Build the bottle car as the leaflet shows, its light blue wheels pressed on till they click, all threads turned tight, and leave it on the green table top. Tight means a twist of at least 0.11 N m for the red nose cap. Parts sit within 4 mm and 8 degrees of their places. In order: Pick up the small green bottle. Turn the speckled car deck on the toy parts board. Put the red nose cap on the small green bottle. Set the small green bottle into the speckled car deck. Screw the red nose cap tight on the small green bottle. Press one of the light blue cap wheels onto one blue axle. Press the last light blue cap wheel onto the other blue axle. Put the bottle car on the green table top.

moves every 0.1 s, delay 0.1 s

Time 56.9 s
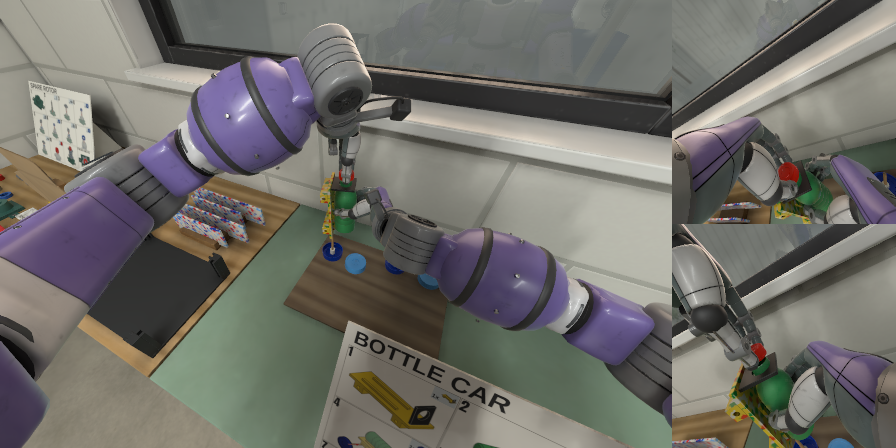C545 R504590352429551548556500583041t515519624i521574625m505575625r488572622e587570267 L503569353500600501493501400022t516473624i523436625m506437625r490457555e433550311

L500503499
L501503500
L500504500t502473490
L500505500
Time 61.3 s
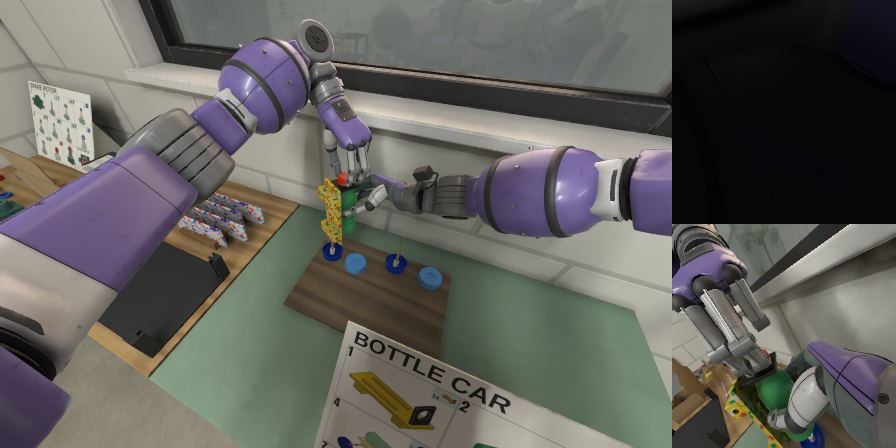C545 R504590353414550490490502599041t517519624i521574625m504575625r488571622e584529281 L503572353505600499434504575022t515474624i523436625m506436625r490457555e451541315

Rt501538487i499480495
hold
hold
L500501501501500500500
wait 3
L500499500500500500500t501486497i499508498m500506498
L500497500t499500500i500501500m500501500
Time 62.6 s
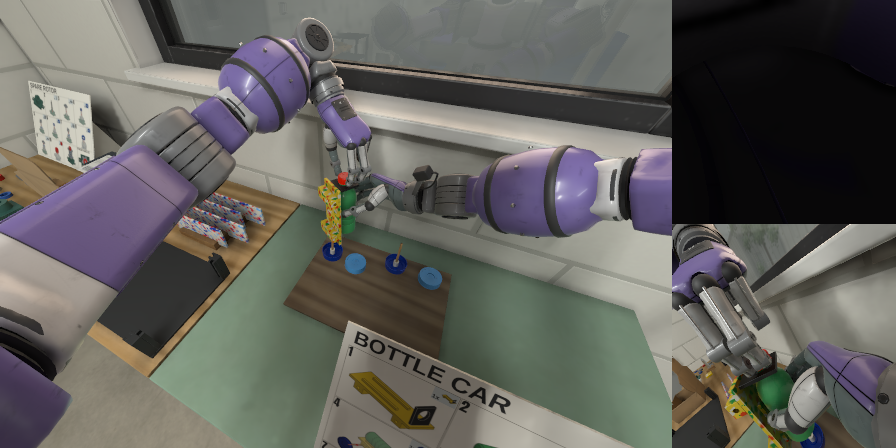C545 R504590353414550490490502599041t516519624i520574625m504575625r488571622e584530280 L503571353505600499433504574027t515476624i524434625m506434625r490457555e450541315

R499500498500510500500t500538486 L498495501496466503500t500507500i500492500m500491500r500502504e466512496
R499500497500512500500 L498500498498459502500t500505500i500492500m500492500r500501505e454521492
R499499497500513500500 L498500498499456501500r500501506
R500498498500513500500 L499499498500456500500i500498500r500501506
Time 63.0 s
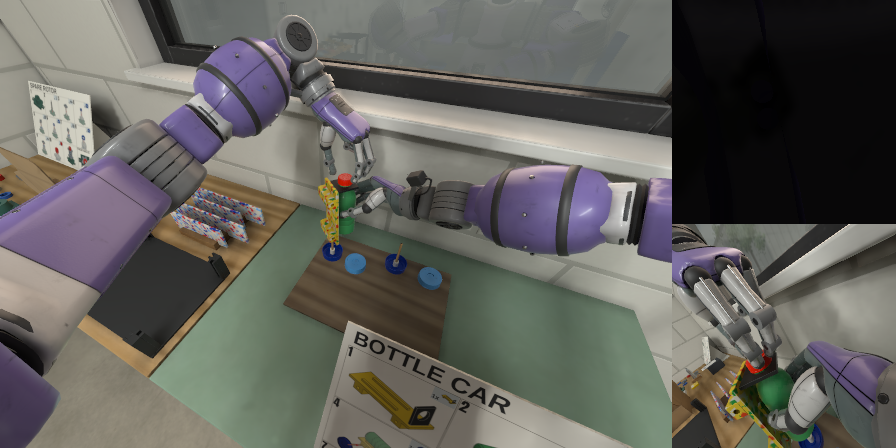C545 R504590352414551503505503600041t515519624i520574625m504575625r487572622e592543274 L502570353502600496405503532040t515481624i524426626m506426625r490458560e434547312

R501500499500513500500 L500500499500455501500r500501505
R501499499501513500500 L501500499499455501500m501500500
R500499499501514500500 L502500500499455500500
R500499499501514500500 L502500500499456501500r500500501
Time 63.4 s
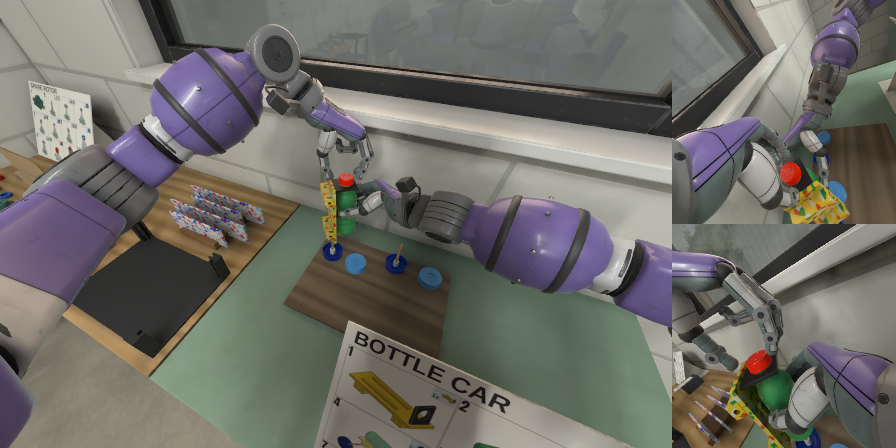C545 R504591352417552520524502597041t515519624i520574625m504575625r487572622e593560268 L502570353502600498406502467042t515482624i524425626m506425625r490459565e422549308

R499499499500513500500 L501500501499456501500e496494500
R499500498500513500500 L501500501500456501500
R498500498500513500500 L501500500500455501500
R498500498500512500500 L501501499500457501500
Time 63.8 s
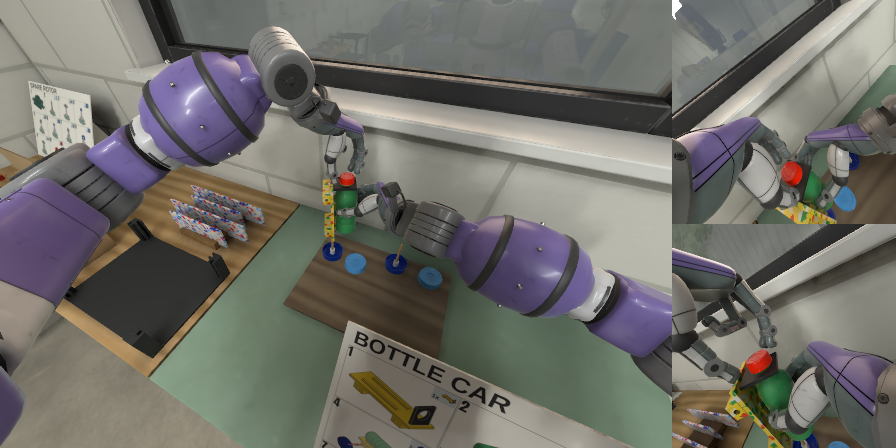C545 R505590352423552536543502590041t515519624i520574625m504575625r487572622e589569266 L503570353502600499445500417042t515482624i524425626m507425625r490459566e423547308

R498500499500511500500 L502504500500462501500
R499500499500509500500e492507502 L502506500499470501500t500499500
L501504500499482501500
hold
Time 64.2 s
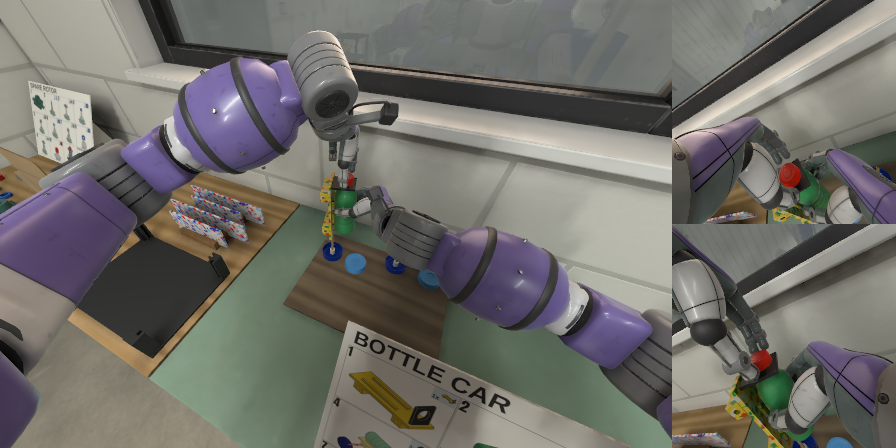C545 R504590352429552547556502583041t515519624i520574625m504575625r487572622e586572266 L503571353502600499492499400041t515481624i524425626m507425625r490459566e431548311

hold
hold
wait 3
L501500499
hold
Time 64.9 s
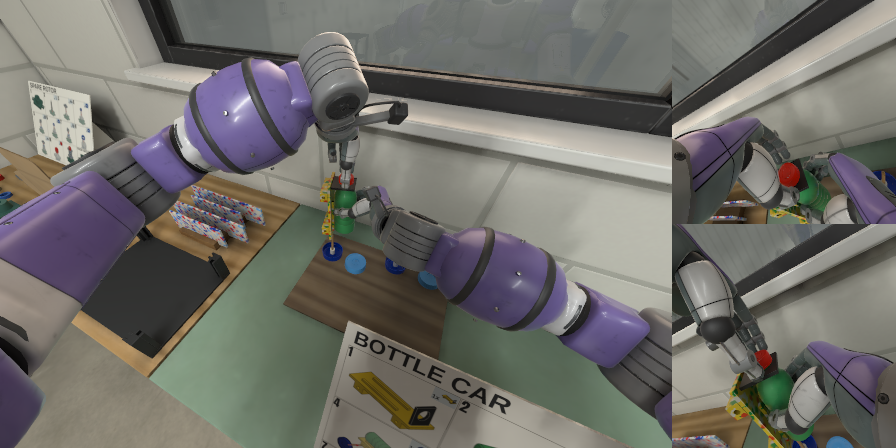C545 R504590352429552547556502583041t515519624i520574625m504575625r487572622e586572266 L503571353501600499494499400041t515481624i524425626m507425625r490459566e432548311

hold
hold
L500500500500500501500t500494500i500506500m500506500
Lt500489500i500512500m500512500
L500500500500501501500t501496499i500503499m500502499
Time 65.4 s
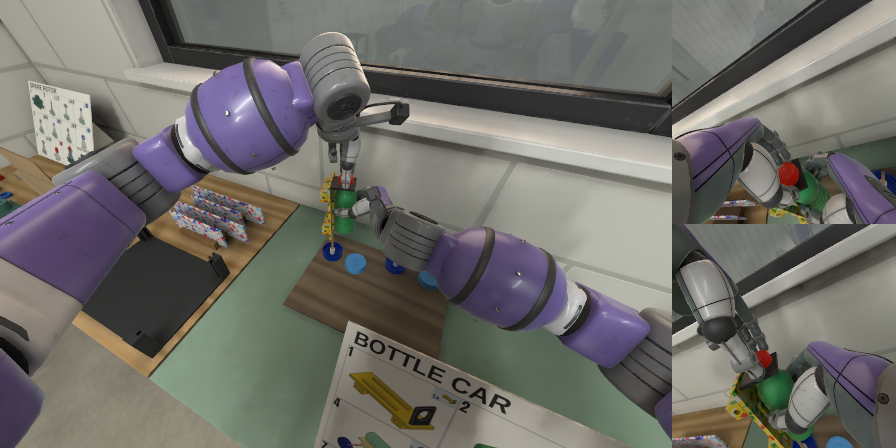C545 R504590352429552547556502583041t515519624i520574625m504575625r487572622e586572266 L503571353500600499494499400030t515476624i524431626m507431626r490459566e432548311

Lt501485496i499507498m499506497r500500498
L500500500500501500500t503474491i498511496m499511495r500500497
R500500500501500500500 L500500500500502500500t503469488i498516495m499515494
R500500500501499500500 L500499500500505500500r500500497
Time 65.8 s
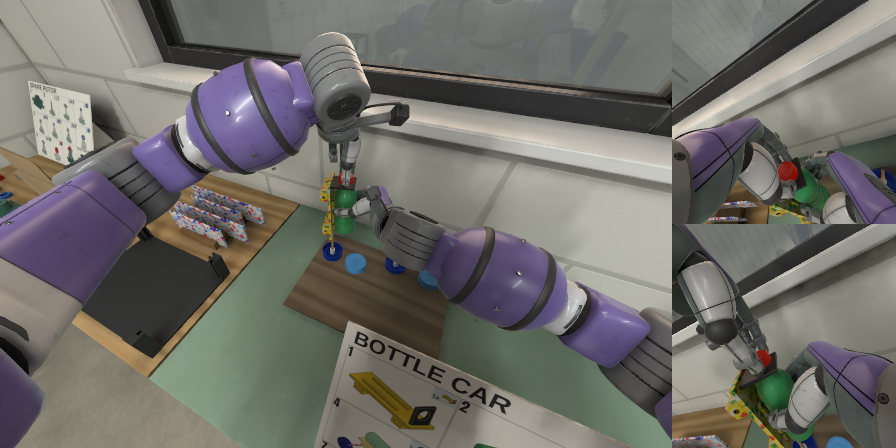C545 R504590352429552547556501583041t515519624i520574625m504575625r487572622e586572266 L503571353500600499492499400023t515471623i523434625m506433624r490459563e432548311

R500500500500497500500 L500499500500509499500t503471489m500515495r500500497
R501500500500495500500t499538486i501479495 L500499500500514499500
R501501501500494500500 L499500500500519499500r500500497e485498495
R501500501500494500500 L500500500500521499500t503470488
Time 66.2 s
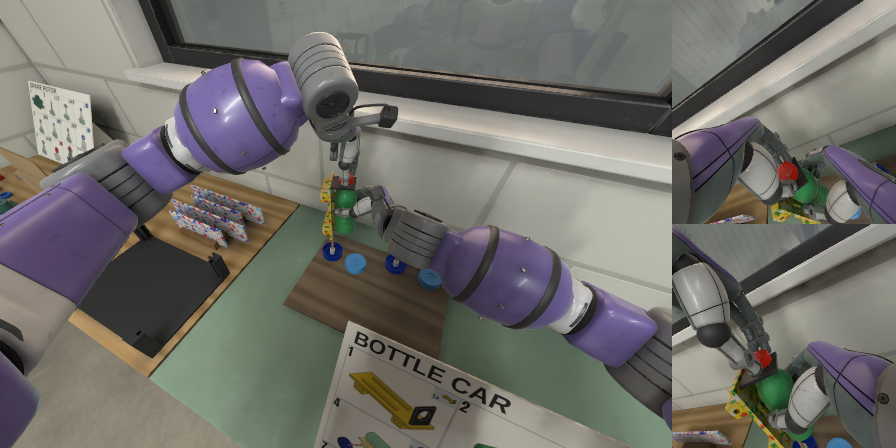C545 R504590352426552542551502586040t515519624i521574625m504575625r488572622e588570266 L503572353500600499472499404022t516472624i524434625m506434625r490459560e427548310

R500500501501494500500 L500499501500521499500
R500501500500494500500 L499500501500521499500m499514494r500499498
R500500500500494500500t500537487i499480495 L500499500500521499500
R500500500501494500500 L500499500500521499500
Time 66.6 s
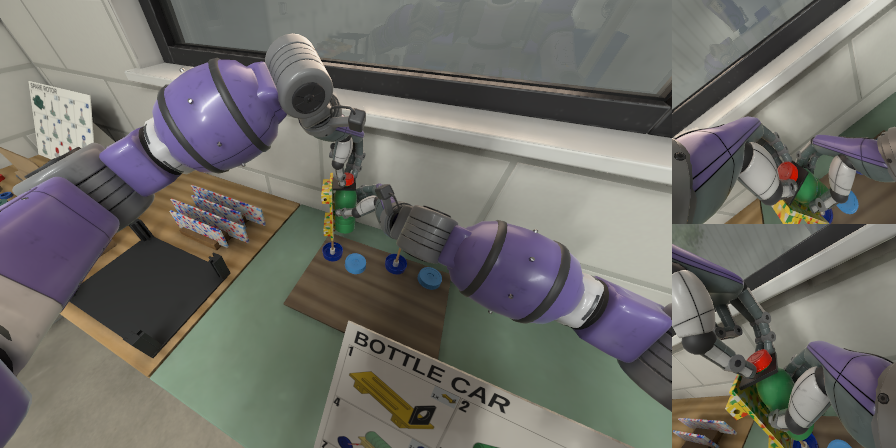C545 R504590352422552536543502590041t515519624i522575626m504575625r488572622e590568266 L503572353501600499444500417022t516472624i524434624m506434624r490458557e423548308

R501500501501493500500 L500500500500521499500t502470488r500499499
R500500501500493500500 L500499501500521499500
R500500500500494500500 L500499501500521499500
R500500500500494500500 L500500500500521499500
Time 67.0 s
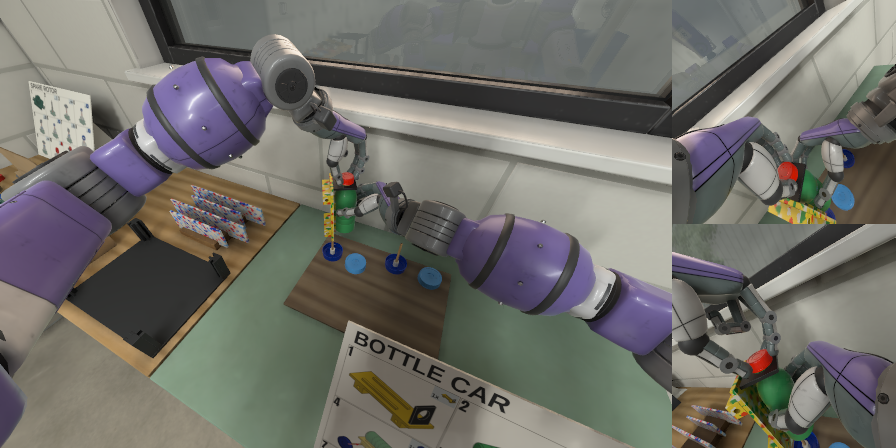C545 R504590352419552528534502594041t515520624i521575626m504575625r488572622e592564267 L503572353502600498421500438022t516472624i524434624m506434624r490458556e421549307

R501500500500494500500 L500500500500521499500
R500500501501494500500 L500499500500520499500
R500500501501494501500 L500500500500521499500
R500500500500493501500 L500500500500522500500
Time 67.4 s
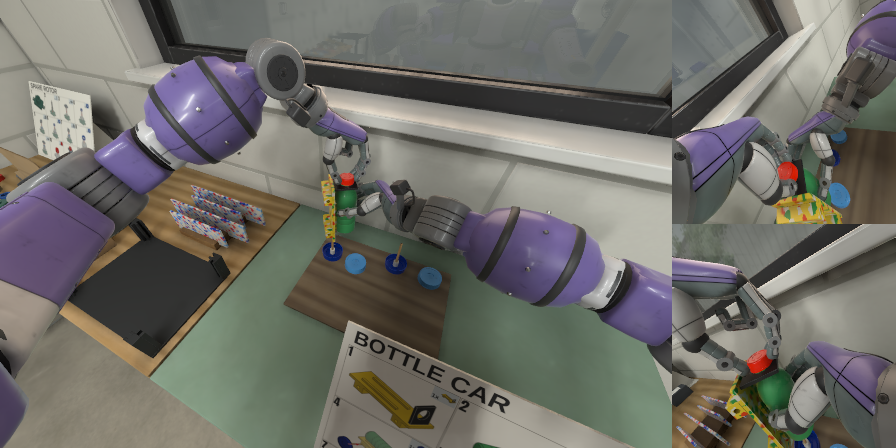C545 R504590353417551521526502597041t515519624i521575626m504575625r488572622e593560268 L503572353503600498406502465022t516472624i524434624m506434624r490458556e422549308

R500500500500493500500 L500500500500521500500
R500500501500493500500 L500500500500521499500
R500501501500494500500 L500500500500521499500
R500500500501494500500 L500499500500521500500t501470488r500499499
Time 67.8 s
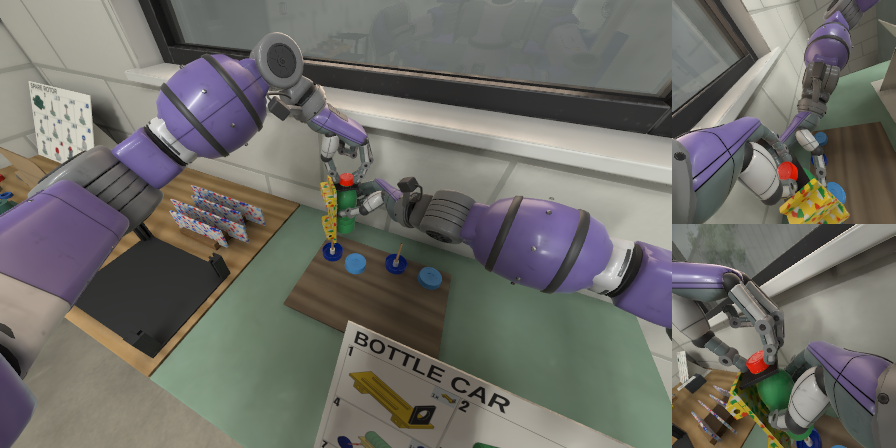C545 R504590353415551513516502599041t515519624i521575625m504575625r488572622e594554270 L503572353503600497400503495022t516471624i524434625m506434624r490458556e427549310

R500500500501494500500 L500499500500521500500
R500500501500494500500 L500499500500521500500
R500500501500494500500 L499500500500521499500
R500500501500494500500 L500500500500521499500e519490506
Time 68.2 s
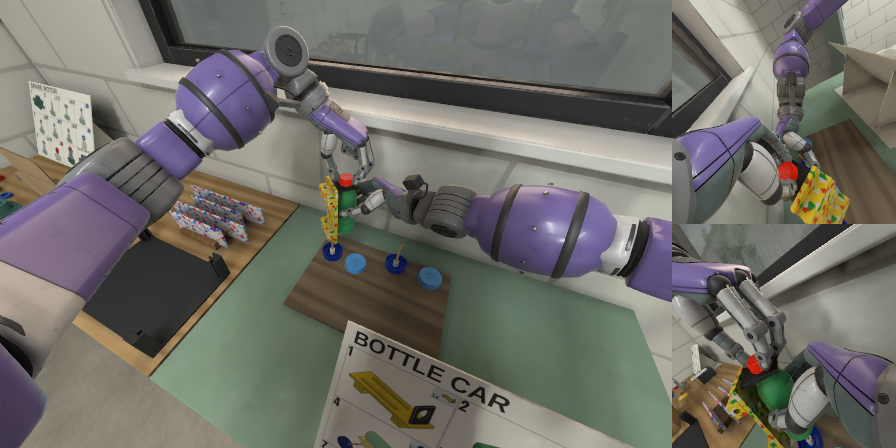C545 R504590353414550505507502600041t515519624i521575625m504575625r488572622e592545274 L503572353503600496403504526022t515471624i524434624m506434624r490457555e434548312

R500501501500494500500 L500500500500521500500
R500500501500494500500 L500499500500521500500
R500501501500493499500 L500500500500521500500
R500500501500494500500 L501499500500521500500
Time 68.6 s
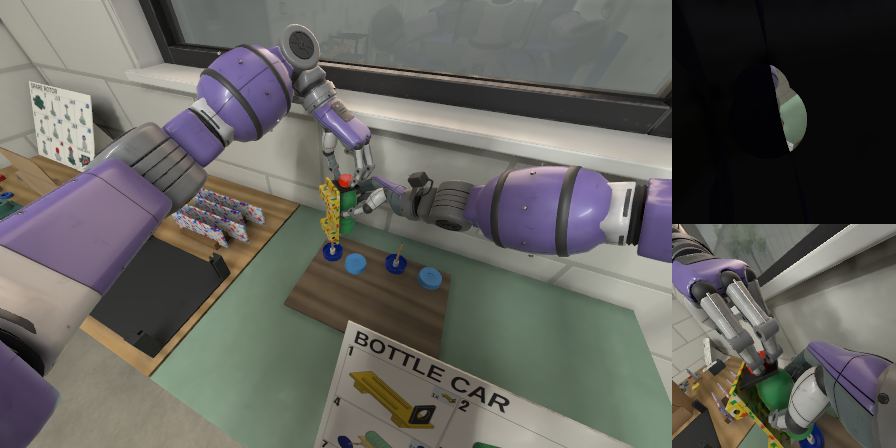C545 R504591353413550499499502600041t515519624i521574625m504575625r488572622e589536277 L503572353502600495414504551022t515471624i524434624m506434624r490457555e441545314

R501500501500494500500 L501499500500521500500
R501500500500495500500 L501500501500517500500
R500499500500496499500 L500499502500513500500
L499499502500508500500
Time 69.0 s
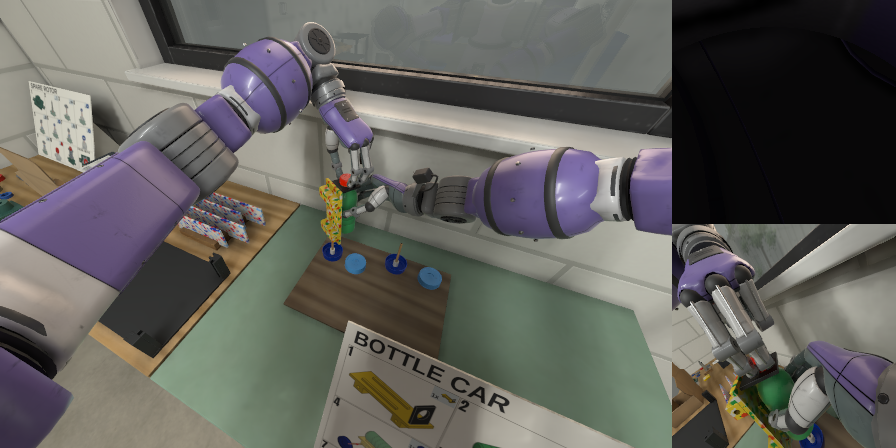C545 R505590353414550491491502600041t515519624i521575625m504575625r488572622e583528281 L503572354501600494432505573022t515471624i524434625m506433624r490457555e455539315

R500500500500499500500
hold
L500500500
hold
Lt500477492i498511497m500511496
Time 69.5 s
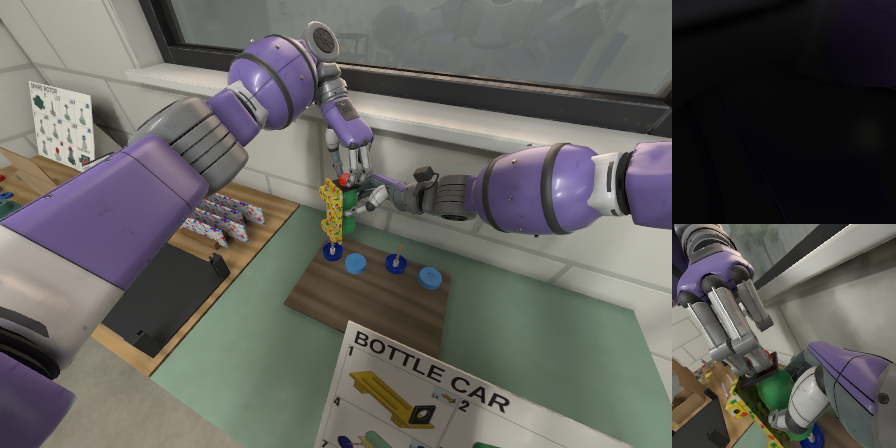C545 R505590353414550490490502599041t515519624i521575626m504575625r488572622e582527282 L503572354501600494435505575022t515471624i524434625m506433624r490457555e456538315

L500498500t500492498i499504499m500504499
L500497501t500501500i500499500m500499500
L500497501500501500500t500501500i500499500
L500498500500500500500t500502500i500499500m500499500
R499501499501502500500 L500496499501491501500t500502500i500499500m500499500
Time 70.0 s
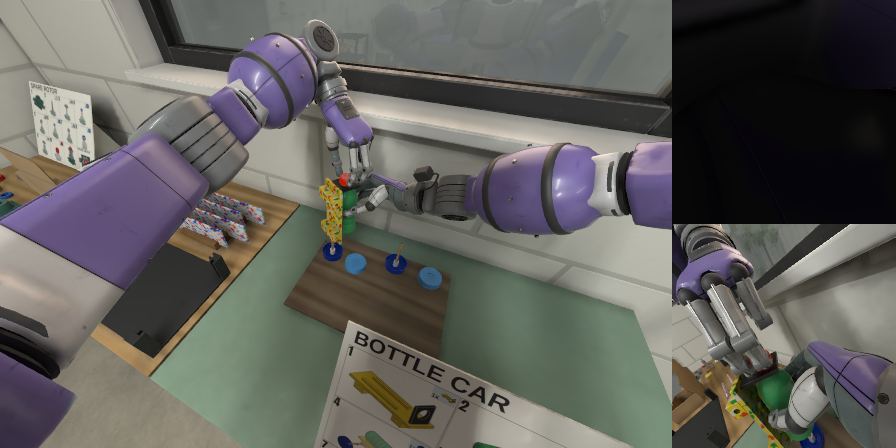C545 R505590353414550490490502599041t515519624i521575626m504575625r488572622e582527282 L503571354501600494435505576027t515473624i524432625m506431625r490457555e457537315

R499500499501505500500 L500495499501481502500t500507500i500495500m500495500r500501502
R499499499500508500500 L498496499501473502500t500507500i500492500m500494500r500501505
R498499499500509500500 L498499498500468501500i500495500m501496500r500501505e457516496
R497500498500509501500 L498500498500468500500i500499500r500501505
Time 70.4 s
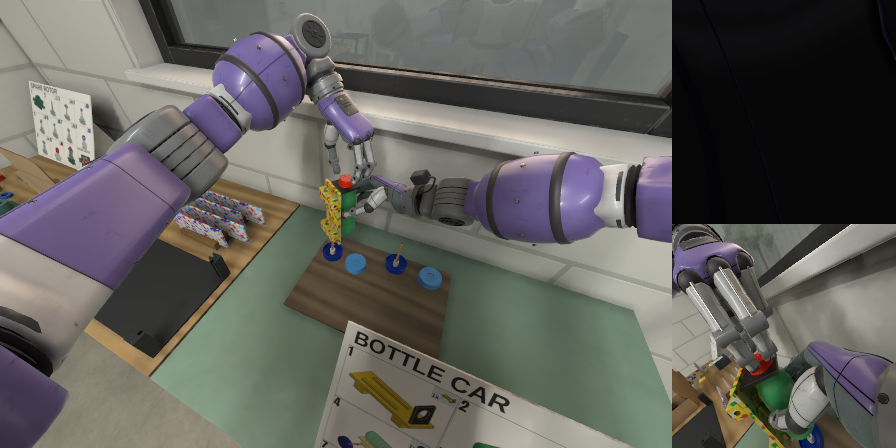C545 R504591353414551498498502600041t514519624i521574625m504575625r488572622e589535278 L503570354500600496415502553039t515480624i524425625m506426625r490458559e442543314

R500499498500509500500 L499500498500469500500r500501505
R503498499500510500500 L500499499501469500500r500501504
R502499499500510500500 L500500499500466500500r500501503
R501500499500511500500 L500501499500464500500
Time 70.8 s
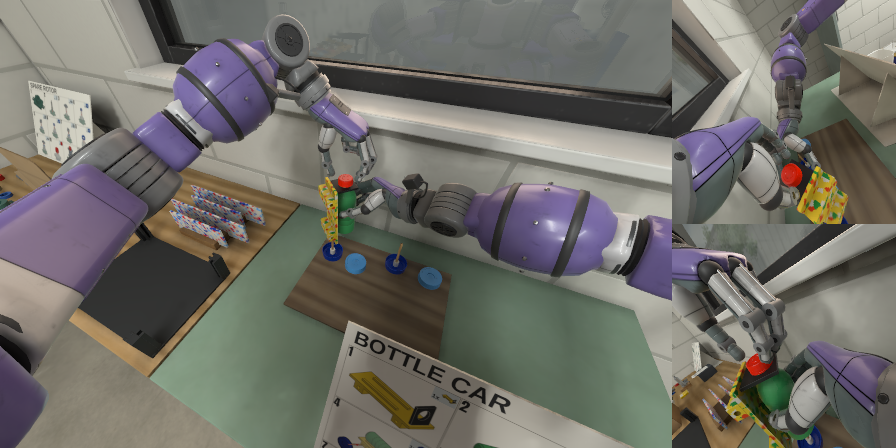C545 R504590352414551508510502599041t514519624i521574625m504575625r488572622e593549272 L502569353501600497401501515040t515481624i524425625m507425625r490459564e432546312

R499498500501511500500 L501500500500465501500
R499499500500511501500 L502500500500465501500e484496495
R499499499500511501500 L502500500500464501500
R499499498500510500500 L501500500500464500500
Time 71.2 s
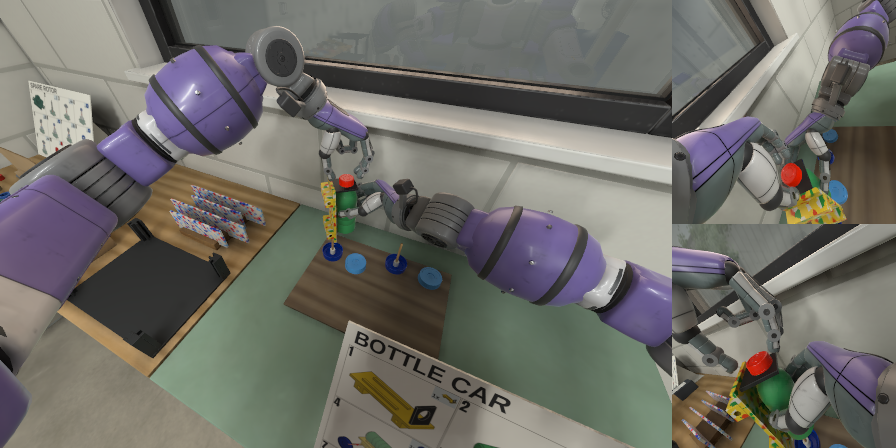C545 R504590352417551523528502596041t514519624i521574625m504575625r488572622e592566266 L503570353500600498410500457040t515481624i524425625m507425625r490460566e421546308

R499500498500510500500 L501499500500464500500
R499500499500510500500t502536487r500493498 L501499500501464501500
R499500499500511500500 L501500500501464501500
R499499499500511500500 L501501500500465501500
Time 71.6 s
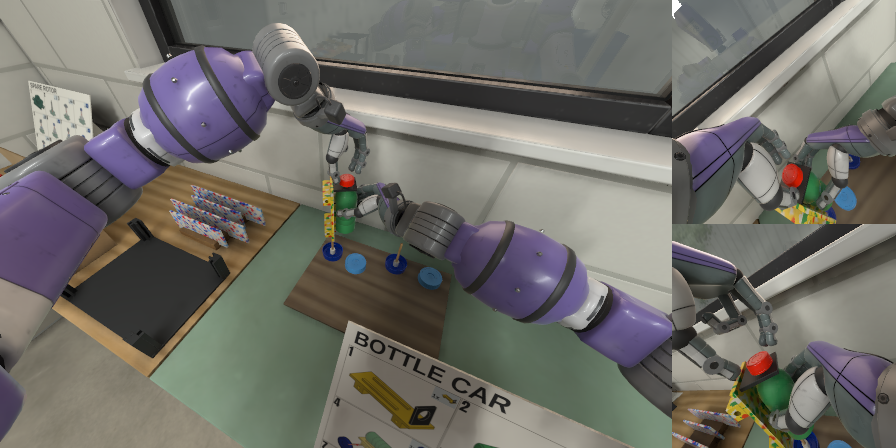C545 R504590352422552535542502591041t514519624i521574625m504575625r487572622e588572264 L503569353500600500443500418040t515481624i524425625m507425625r490460566e423545309

R499500499500510500500 L501503500500465501500
R499500499500508500500 L501504500500469501500
R500500499500507500500 L501505500500476501500
R499500499500504500500 L501504500500487501500
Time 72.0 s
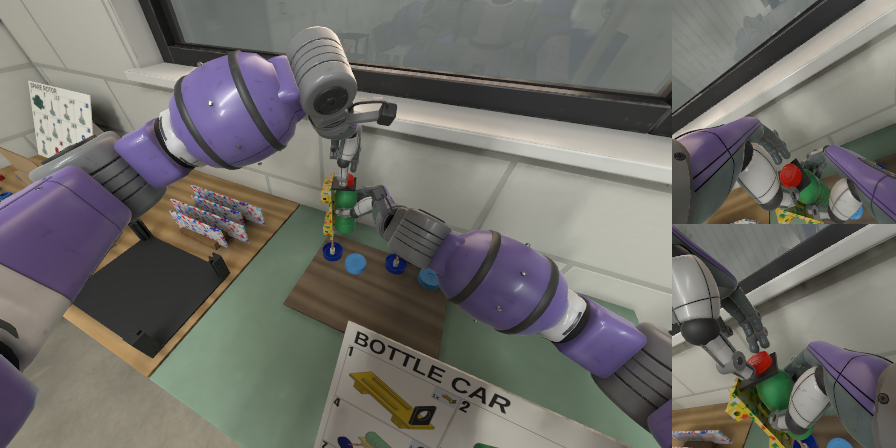C545 R505590352428552545554502584041t514519624i521574625m504575625r487572621e584577264 L503571353499600500486499401040t515481624i524425625m507425625r490460566e431546311

hold
L500501500500499500500
hold
hold
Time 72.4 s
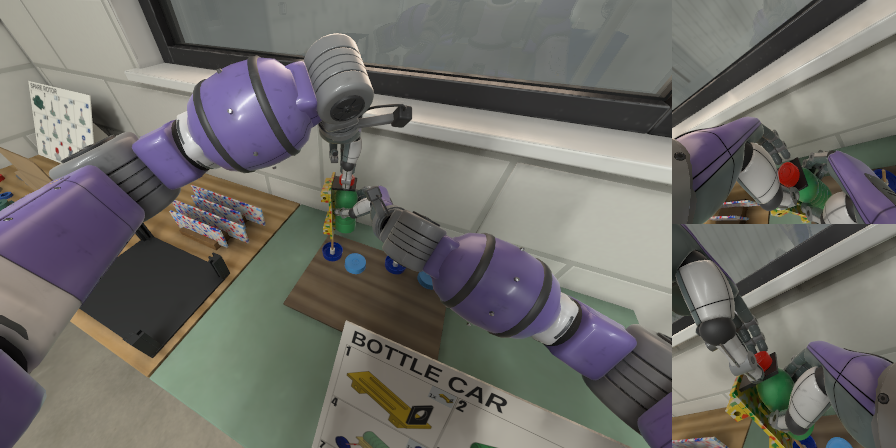C545 R505590352429552547556502583041t514519624i521574625m504575625r487572621e584577264 L503571353499600500494500400040t515481624i524425625m507425625r490460566e432546312

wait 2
L499499501
hold
Rt503537487i499481495m500488496
L500499501
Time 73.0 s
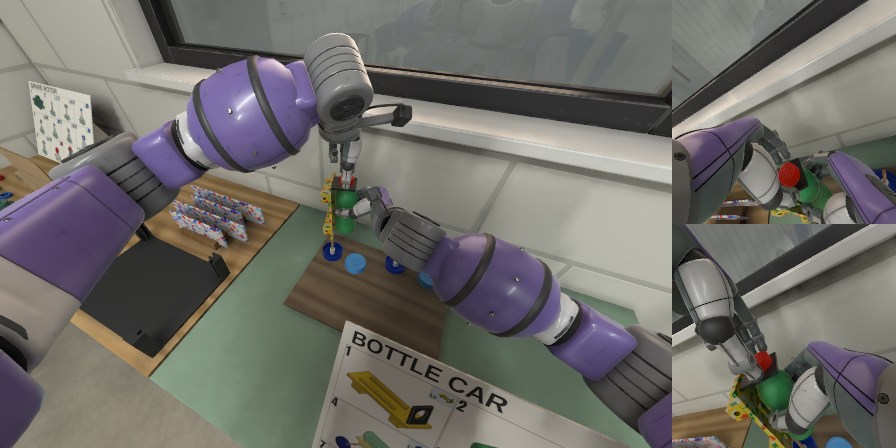C545 R505590352429552547556502583041t514519624i521574625m504575625r487572621e584577264 L503571353499600500494500400040t515481624i524425625m507425625r490460566e432546312

hold
hold
Re502494503
R498500500e506484508
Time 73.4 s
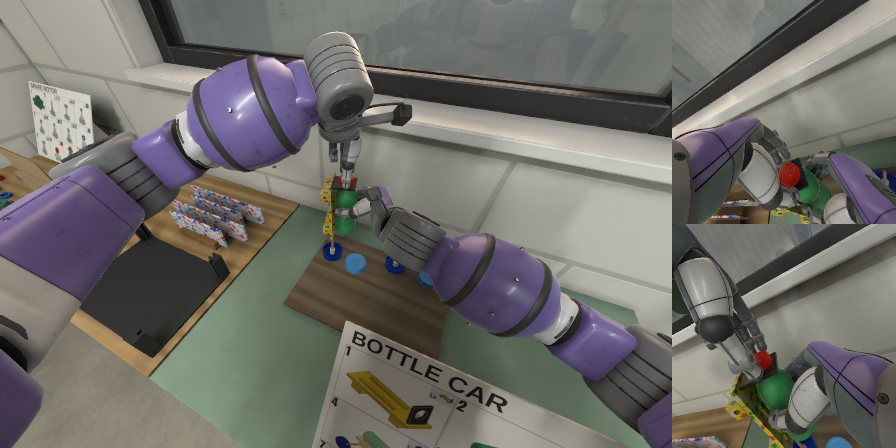C545 R504591352429552547556502583041t515519624i521574625m504575625r487572621e584576264 L503571353499600500494500400040t515481624i524425625m507425625r490460566e432546312

Re509476511
Re509473512
Re508473511
Re505480508
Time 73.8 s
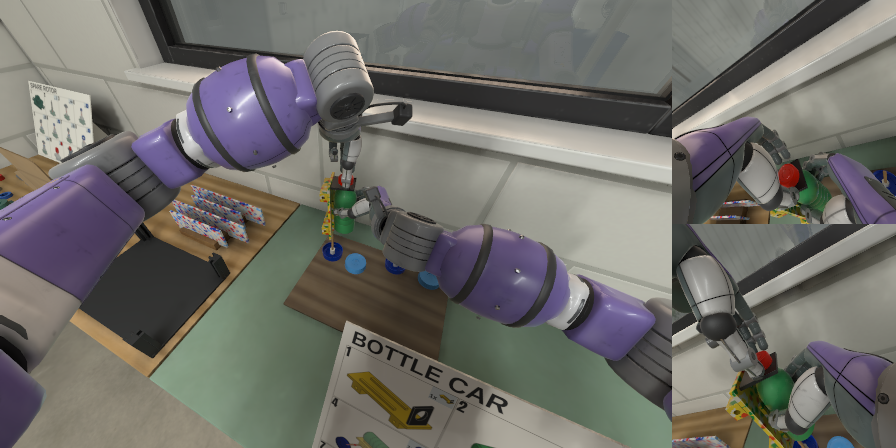C545 R504590352429552547556502583041t515519624i521574625m504575625r487572621e587566269 L503571353499600500494500400040t515481624i524425625m507425625r490460566e432546312

hold
hold
hold
L499501500500501499500m500501500
L499502500499501499500t500494500i500506500m500506500
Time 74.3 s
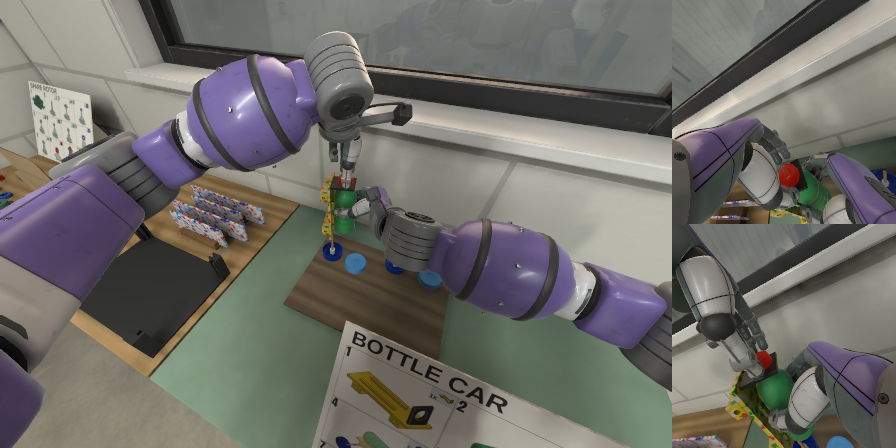C545 R504590352429552547556502583041t515519624i521574625m504575625r487572621e588564270 L503571353499600500494500400040t515481624i524425625m507426625r490460566e432546312

Lt500489500i500511500m500512500
L500501500t500489500i500511500
L500501500500501500500t501494499i499503499m500503499
L500501500500502499500t502482495i499505498m499507496r500500498
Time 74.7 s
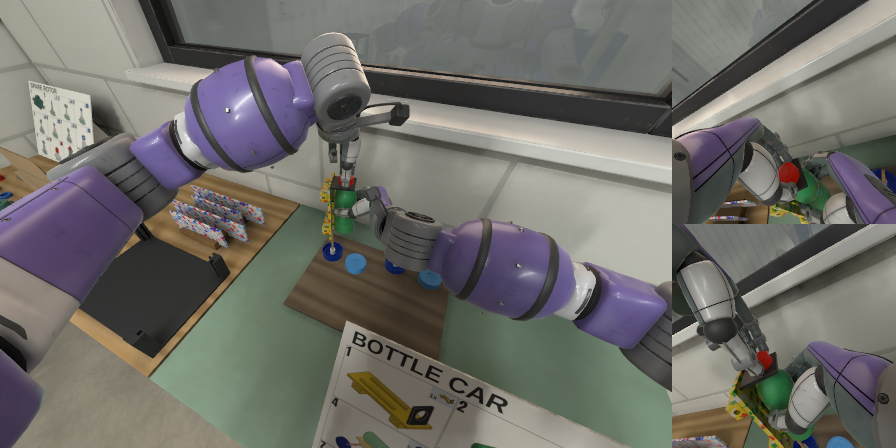C545 R504590352429552547556502583041t515519624i521574625m504575625r487572621e588564270 L503571353500600499493499400026t515475625i524434626m507434626r490460566e431546311

R500500500500498500500 L500500500500508499500t503470489i498511496m499512494r500500497
R500500500500495500500 L499500500500514499500t503470489i498514496m499514494e487497497
R501500500500493500500t501538487i500479495m501487497r501494499 L499500500500522499500t503470488i498516495m500516494r500500497
R501500501500491500500 L499500500500528499500i498517495r500500497
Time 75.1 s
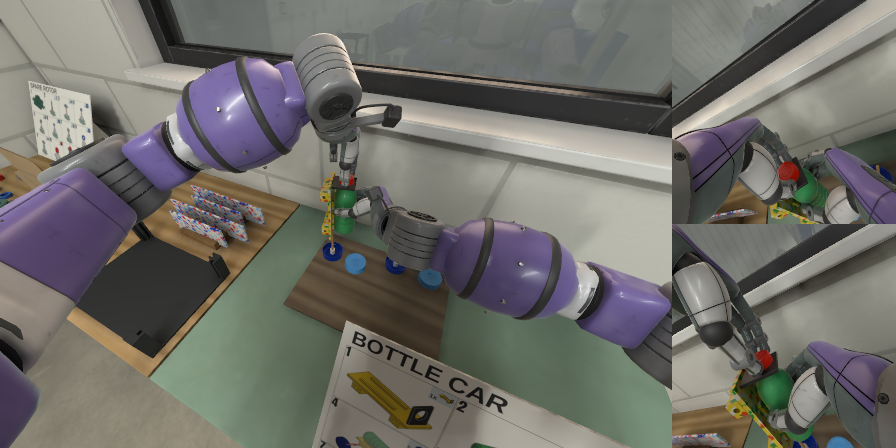C545 R504590352426552544552502585041t516519624i521575625m504575625r487571621e590563270 L503572353501600499478499402023t515471624i524433625m506434625r490460563e427546310

R501500501500491500500 L500500500500531499500t503470488
R501500501500491500500 L500500501500532499500i497516495r500500497
R501500501500491500500 L499500501500532498500
R501500501500490501500t501536487i499480495 L499500501500531498500
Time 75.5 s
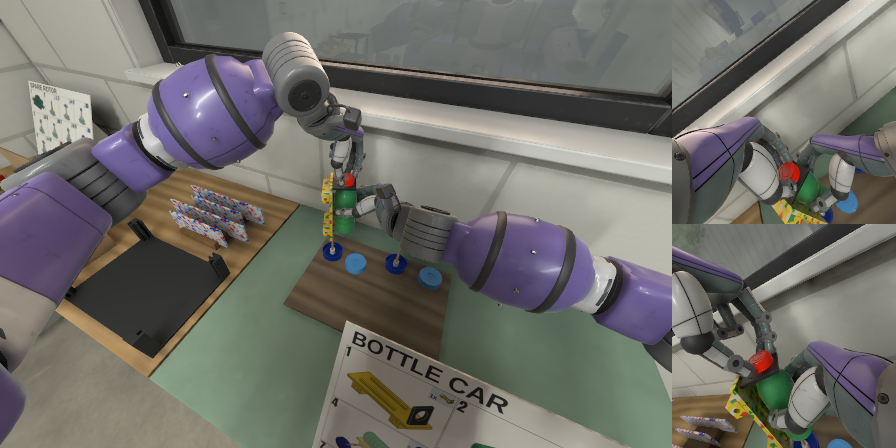C545 R504590352421552534541502591041t516519624i521575625m504575626r487572622e592559269 L503571353501600498438500422022t515472624i524434625m507434625r490459559e421547308

R500500501500490501500 L499500500500532499500r500499498
R501500501500491500500 L500501500500532499500
R501501501500491500500t500536488i499481495m501488496e502482505 L500501500500532499500
R501501501500491500500 L500501499500531499500r500499499
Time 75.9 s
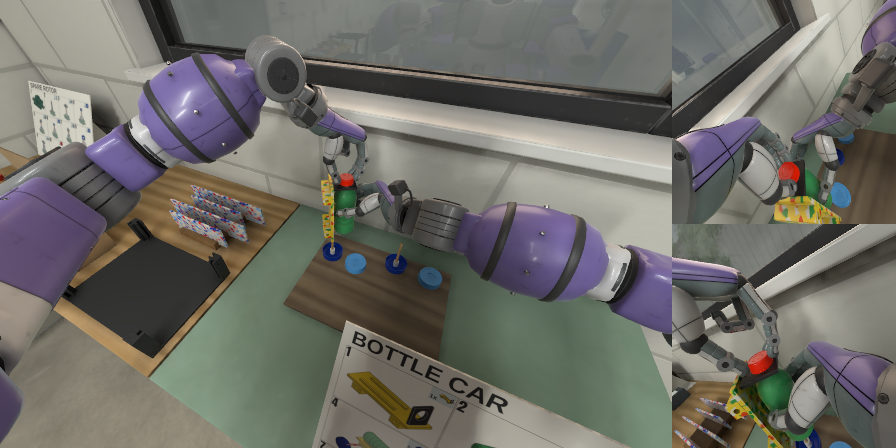C545 R504590352417551522528503596041t516519624i521574625m504575626r487572622e594553270 L503572353503600497409501458022t515472624i524434625m507434625r490459557e422548308

R500500502500490500500 L499500499500532499500
R500500501500491500500 L499500500500531499500
R500500501500491501500t501538487i500480495 L499500500501531499500
R501500501500491501500 L500500500501532499500
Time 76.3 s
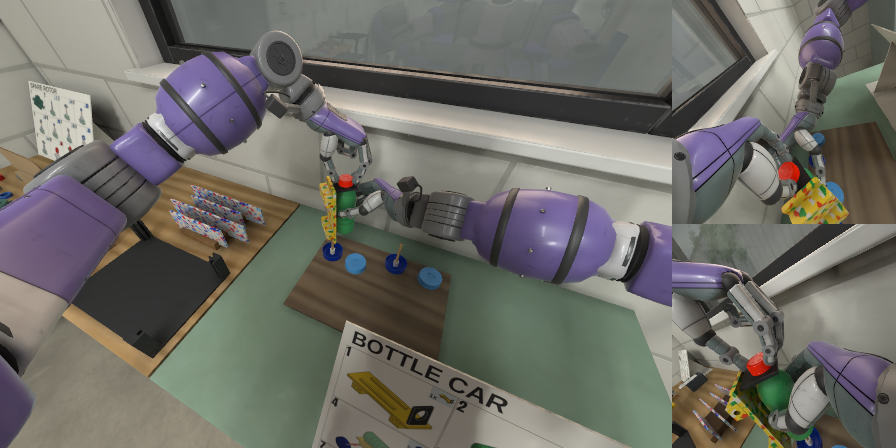C545 R504590352414551511514502599041t515519624i520574625m504575625r487572622e593545273 L503572353503600496400503502022t515472624i524434625m507434625r490458556e429548311

R501500502500491500500 L500500500500532499500
R501500502499491500500 L500500500500531499500
R501500502499491500500 L500500500501532499500
R501500501500491500500 L500500501501531499500
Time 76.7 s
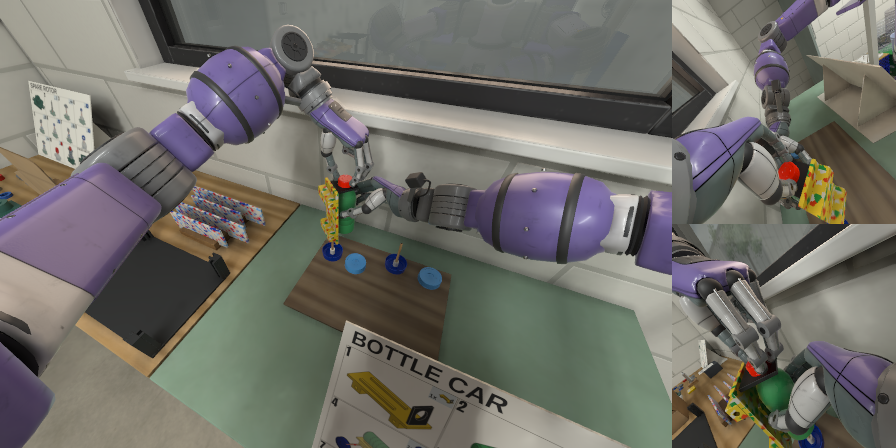C545 R504590353413550499500503600041t514519624i521574625m505575625r488572622e589535278 L503572353503600495412505547022t515472624i524434625m507434625r490458556e443544314

R501500501500492500500 L501500502500526500500
R501500501500494500500 L501500502500520500500
R500500500 L500500502501511500500
hold
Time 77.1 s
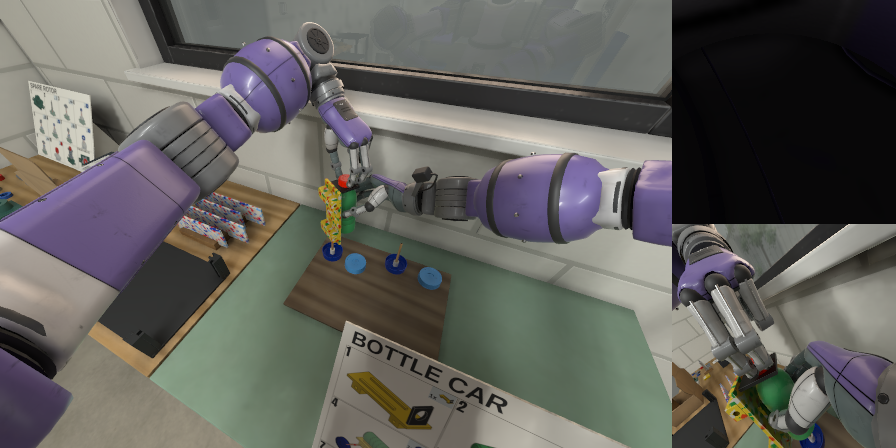C545 R504590353414550491490502600041t514519624i521574625m505575625r487572622e585532280 L503572354502600494433506574022t515472624i524434625m507434625r490458556e456538315

Rt503538487m500487496 Lt502470488r500499500
hold
hold
R500500500500499501500 L500499500500500501500t501477492i498512496m499512495
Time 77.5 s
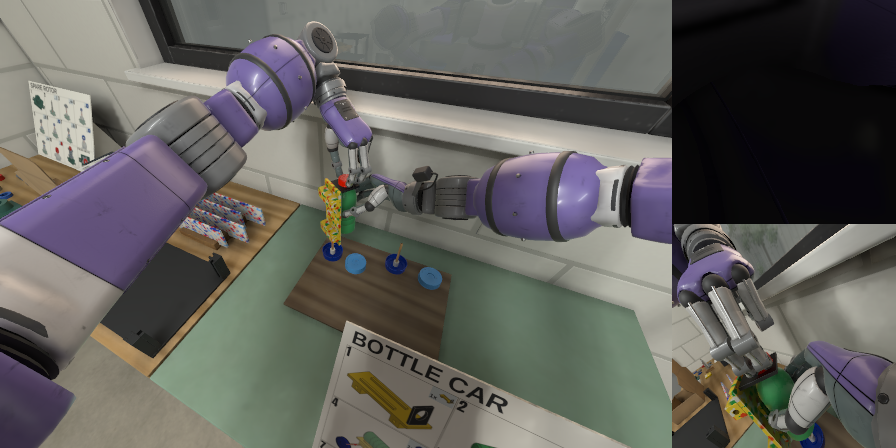C545 R504590353414550490490502600041t515519624i521574625m504575625r487572622e585531280 L503572354502600494434506575022t515472624i524434625m507434625r490457556e456538315

L500497500500501501500t500492498i499504499m500504499
R500500500500500500500 Lt500501500i500499500m500499500
L500498500501499500500t500501500i500499500
R500501499500504500500 L500497499501488501500t500501500i500498500m500499500e477506501
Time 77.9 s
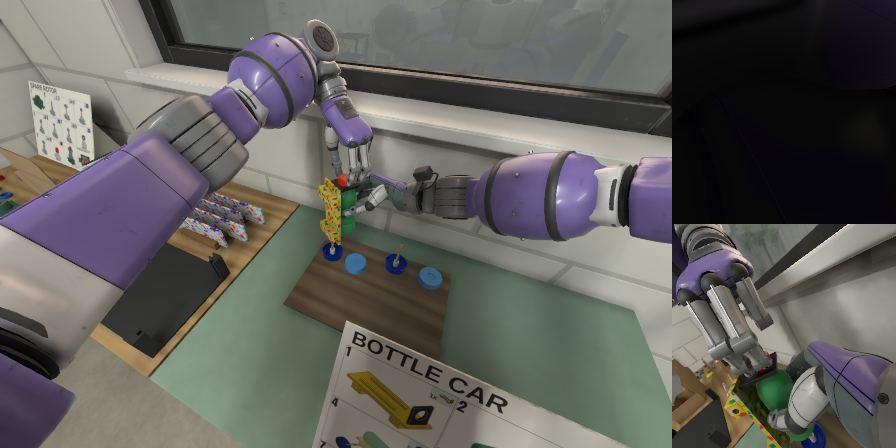C545 R504590353414550490490502599041t516519624i521574625m504575625r487571621e585531280 L503571354501600494435505576026t515474624i524433625m506433626r490457556e456537315

R500500499500508500500 L499496498501475501500t500501500i500498500m500498500
R499500498500511500500 L498497497501462501500t500506500i500495500m500495500r500501501
R499498497500513500500 L499498498501453501500t500507500i500494500m500493500r500502505
R499500497500514500500 L500500498500451501500r500503507
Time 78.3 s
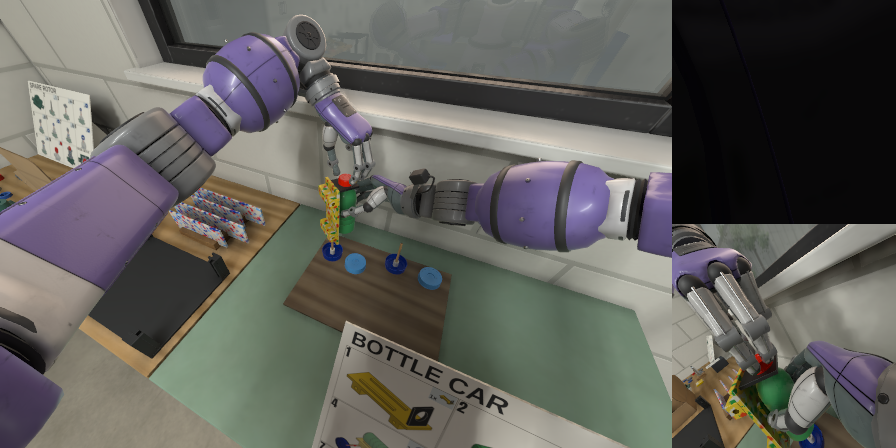C545 R504590352413550501502503600041t516519624i521574625m504575625r487571621e591540275 L502570353501600497410502543034t515477624i524428625m506429626r490457557e436544313

R501499498500514500500 L500500499500451500500r500502506
R501500498500515500500 L501500499500450500500r500501505e463502487
R500499499500515500500 L501500500500451500500r500500503
R499500498500515500500 L501501500500450500500
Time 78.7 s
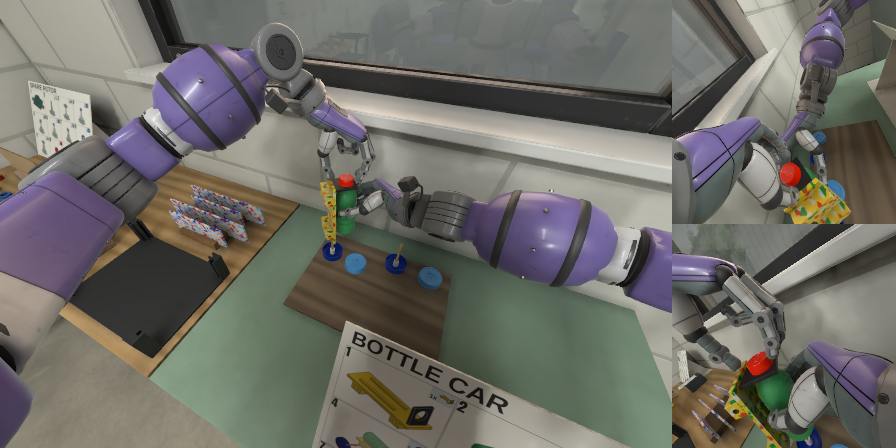C545 R504590352416551519523503597041t516519624i521574625m504575625r487571621e594556269 L503570353501600498404500472041t515481624i524425625m506425626r490460565e421546308

R499500498500514500500 L501502501500452500500
R499500499500512500500 L502503500500458500500
R499499499500509500500t501537487 L501504500500467500500
R500500499500505500500 L500504500500481500500
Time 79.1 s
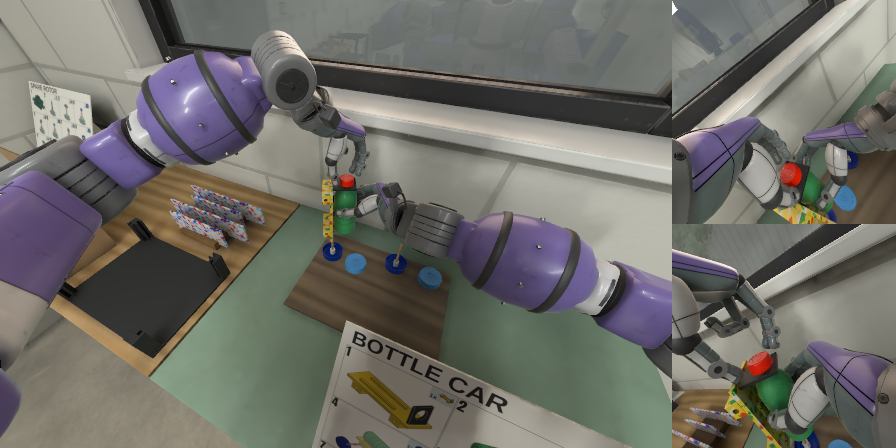C545 R504590352421551534541503591041t516519624i521574625m504575625r487571621e591564268 L503571353501600499440500420041t515481624i524425625m506425626r490460566e421546308

hold
hold
hold
hold
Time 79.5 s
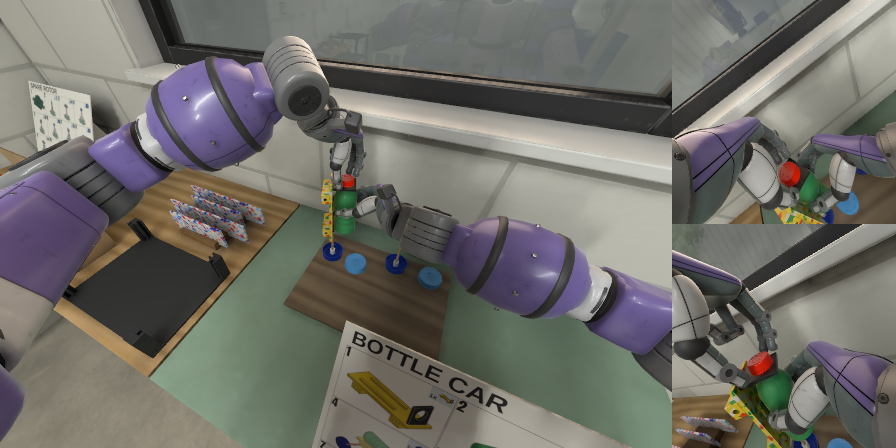C545 R504590352422551536544503590041t515519624i521574625m504575625r487571621e591565268 L503572353501600500449500414041t515481624i524425625m506425626r490460566e422546308

hold
L501500499
hold
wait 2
L500500500499500501500t500495500i500506500m500506500
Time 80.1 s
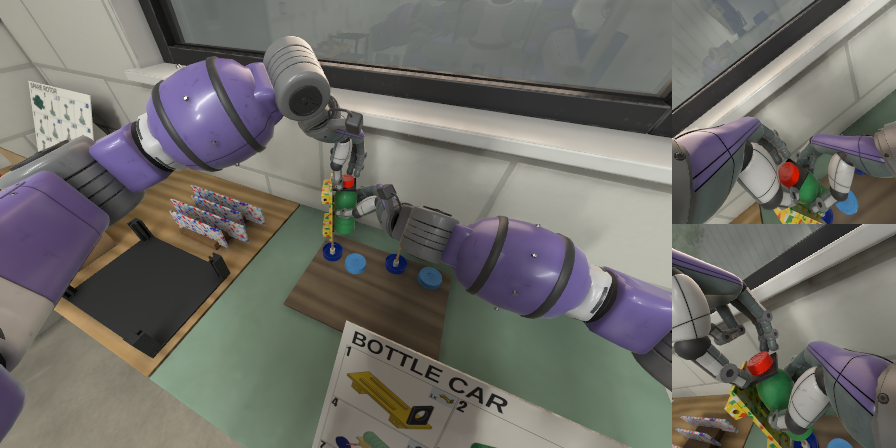C545 R504590352422551536544503590041t515519624i521574625m504575625r487571621e591564268 L503572353501600500449500414041t515481624i524425625m506425626r490460566e422546308

L501500500499500502500t500489500i500511500m500512500
Lt500489500i499511500m500511500
Lt501492499i499504499m500504498
L500500500500501500500t502481494i498507497m499508495r500500498
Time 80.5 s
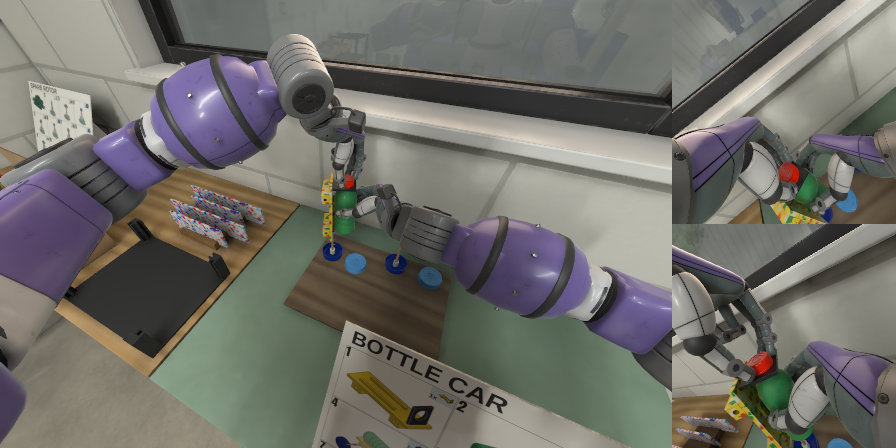C545 R504590352422551536544503590041t515519624i521574625m504575625r487571621e591564268 L503572353500600499449499414025t515474625i524434626m506433626r490460566e423545309

L500500500500502500500t503470488i498512495m499513493r500500497
R500500501500498501500 L500499500500508500500t503470488i498514495m499514494r500500497
R500500501500496501500 L500499500500514499500t503470488i498516495m500516494r500500497
R500500500500494500500 L499500500500519499500r500500497
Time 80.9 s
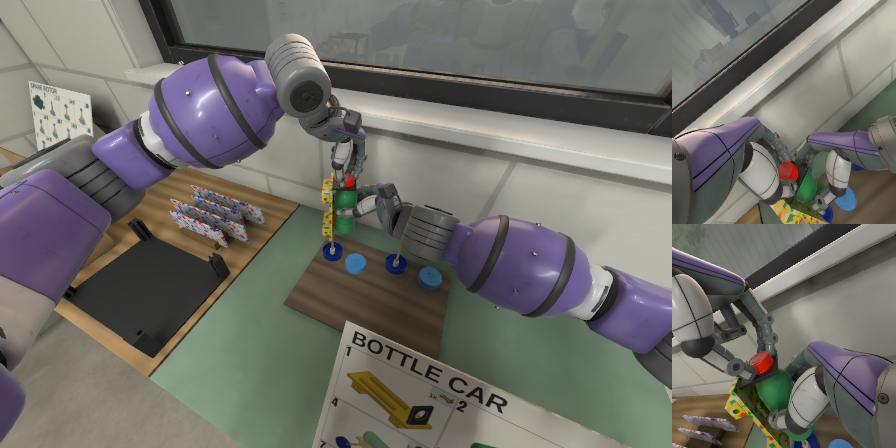C545 R504590353421551534541503591041t515519624i521574625m504575625r487571621e591564268 L503572353500600499440499420022t516471624i524434625m505433625r490460562e422546308

R500500500500494500500 L499500501500519499500t502471488r500500497
L500499500500512499500r500499497
hold
hold
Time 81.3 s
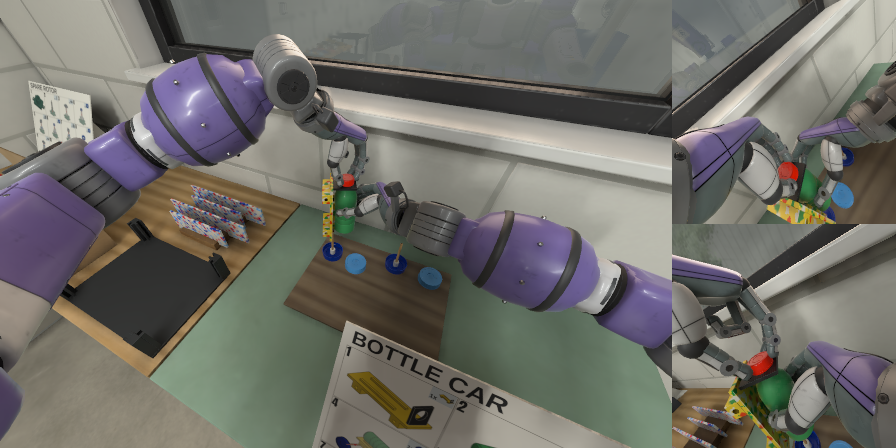C545 R504590352419551530537503593041t515519624i521574625m504575625r487571621e592562268 L503572353500600498426499433022t516471624i524434625m506434625r490459558e420546308

L500500500t501471488r500499498
R500500500500499500500 L500500500500501500500
R500500500500497500500 L500500501500507500500
R500500500500495500500 L500500501500514499500r500499499
R500501500500494500500 L500500500499518499500
